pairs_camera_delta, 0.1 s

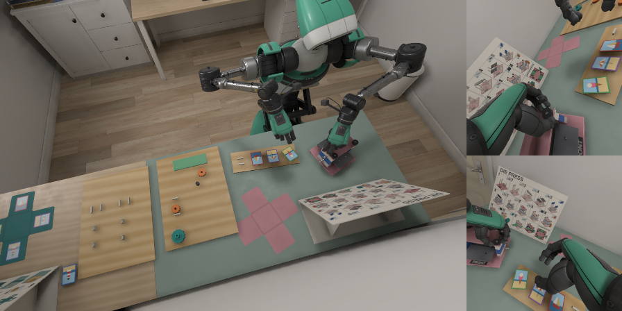R 231 -89 931, 33 33 88, 25 87 -42, 31, tips 15 24 124, 24 70 126, 6 69 125, -10 41 65, -21 39 59. L 424 -41 1000, 4 44 90, 39 -83 40, 21, tips 21 -28 124, 24 -66 125, 4 -62 124, -10 -42 56, -22 -41 51. Base. Camera 1021, -4 -43 -90

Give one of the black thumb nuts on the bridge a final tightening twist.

R: position x=+0 y=+0 z=+0 grip=-1 thumb thumb_x=+0 thumb_y=+0 thumb_z=+0 index index_x=+0 index_y=+0 index_z=+0 middle middle_x=+0 middle_y=+0 middle_z=+0 ring ring_x=+0 ring_y=+0 ring_z=+0 little little_x=-1 little_y=+0 little_z=+0 | L: position x=-1 y=+0 z=+0 rotation rx=+0.1 ry=+0.0 rz=-0.2 grip=+14 thumb thumb_x=-5 thumb_y=+6 thumb_z=+0 index index_x=+0 index_y=-5 index_z=+0 middle middle_x=+2 middle_y=-11 middle_z=+1 ring ring_x=+0 ring_y=+1 ring_z=+4 little little_x=+1 little_y=+1 little_z=+3 | base forward=+0 left=+0 turn_left=+0.0
